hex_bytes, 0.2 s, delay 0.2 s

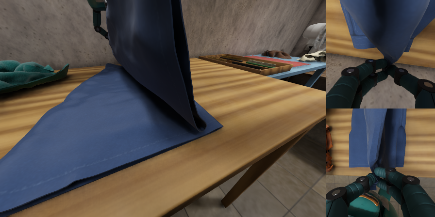R 9 -123 126, -18 98 8, 89 13 43, 0, tips 0 -15 144, 12 -2 144, -12 -1 145. L -178 12 493, -3 90 43, -91 15 -38, 0, tips 0 19 144, 12 3 144, -12 6 144. Base. Head -9 34. Camera 925, 0 56 83, 100 0 0

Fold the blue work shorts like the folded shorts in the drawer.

7FC8D77CB800800800FFF8008008008008008008008008007F276B7F68267DC7F3FFF800800800800800800800800800800800800800800
